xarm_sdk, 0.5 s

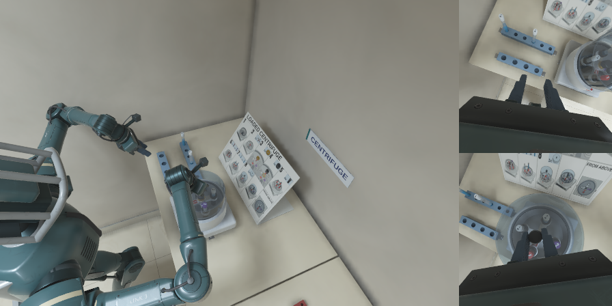R 527 11 219, 44 23 -87, 45 -90 -1, 25. L 409 260 252, 49 0 -87, 0 -100 0, 36. Base. Camera 300 -518 1050, 37 55 -75, 85 -52 3
right.set_servo_cartesian([526.5, 10.6, 218.9, -179.1, -29.7, 26.0])
right.set_gripper_position(193)
left.set_servo_cartesian([408.9, 260.5, 251.5, 179.8, -29.5, 0.0])
left.set_gripper_position(279)
base.move(0.0, 0.0, 0.0)

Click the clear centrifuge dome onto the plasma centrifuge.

right.set_servo_cartesian([525.8, 10.6, 215.0, -179.1, -29.7, 26.0])
right.set_gripper_position(4)
left.set_servo_cartesian([408.7, 260.5, 251.6, 179.8, -29.5, 0.0])
base.move(0.2, 0.0, 0.0)
